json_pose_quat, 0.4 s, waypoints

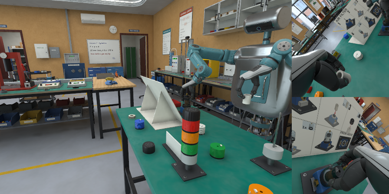R 494 -186 116, 0 0 -100, 56 -83 0, 47, tips 18 15 124, 24 77 125, 5 78 125. L 447 221 225, 0 0 -100, -94 34 0, 21, tips 15 -29 124, 22 -63 124, 3 -67 125. Base. Camera 1084 731 398, -29 -92 -25, -95 31 -2
{"right": {"position": [0.494, -0.186, 0.116], "rotation": [0.000, -0.955, -0.296, 0.001], "gripper": 0.047, "thumb": [0.018, 0.015, 0.124], "index": [0.024, 0.077, 0.125], "middle": [0.005, 0.078, 0.125]}, "left": {"position": [0.447, 0.221, 0.225], "rotation": [0.000, -0.575, 0.818, 0.000], "gripper": 0.021, "thumb": [0.015, -0.029, 0.124], "index": [0.022, -0.063, 0.124], "middle": [0.003, -0.067, 0.125]}, "base": [0.000, 0.000, 0.000]}

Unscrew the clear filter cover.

{"right": {"position": [0.494, -0.187, 0.115], "rotation": [0.001, -0.889, -0.457, 0.001], "gripper": 0.033, "thumb": [0.016, 0.052, 0.113], "index": [0.022, 0.059, 0.121], "middle": [0.006, 0.060, 0.120]}, "left": {"position": [0.448, 0.220, 0.225], "rotation": [0.000, -0.575, 0.818, 0.001], "gripper": 0.006, "thumb": [0.015, -0.037, 0.122], "index": [0.021, -0.059, 0.123], "middle": [0.004, -0.062, 0.123]}}
